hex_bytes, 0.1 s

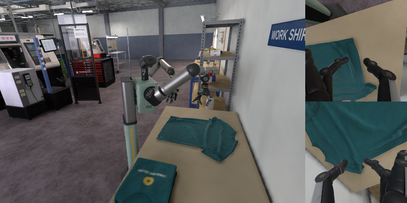R 443 564 1347, 3 100 -3, -68 4 73, 40, tips 0 -30 145, 23 100 131, 0 28 147, -23 101 131. L 204 618 1606, 0 100 0, 60 0 80, 36, tips 0 28 145, 23 -102 129, 0 -26 147, -23 -102 130. Base. Camera 822, -1 36 93, 100 3 0

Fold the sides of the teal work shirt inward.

800800800800800800ADF800800800800800800800800800800800800800800800800800800B7680080080080080080080080080080080080079B7FA87B
